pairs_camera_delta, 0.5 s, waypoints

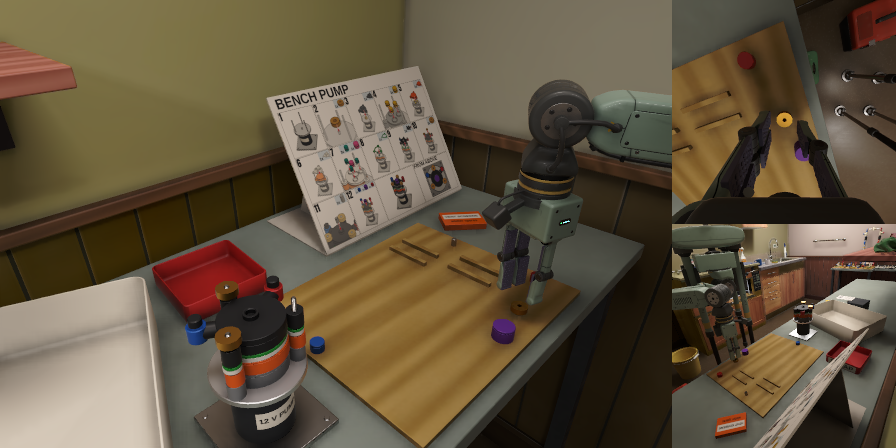R 270 85 663, 2 88 48, 38 43 -82, 34. Base. Camera 1237, -2 -88 -47

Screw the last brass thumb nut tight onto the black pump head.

position x=+2 y=+24 z=+13 grip=-20
